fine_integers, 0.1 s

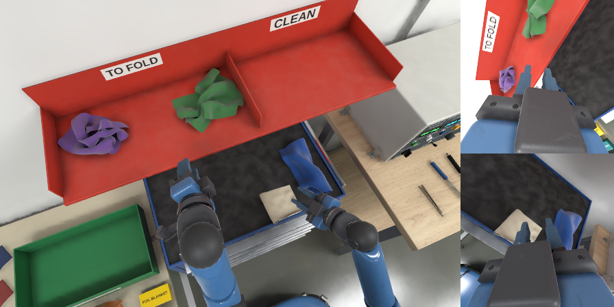R 564 -131 138, 80 25 -55, 54 -71 46, 34. L 666 168 395, 86 -8 -50, -50 -29 -81, 26. Base. Camera 390 156 991, 42 -14 -90, -37 -93 -2
56424,-13076,13757,23967,11411,14234,3369,66610,16769,39490,-18497,14330,-11366,2562,0,0,0

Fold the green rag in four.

56126,-12874,14235,24788,10180,15621,3369,68585,14933,39691,-17753,14939,-11118,2562,7,2,0
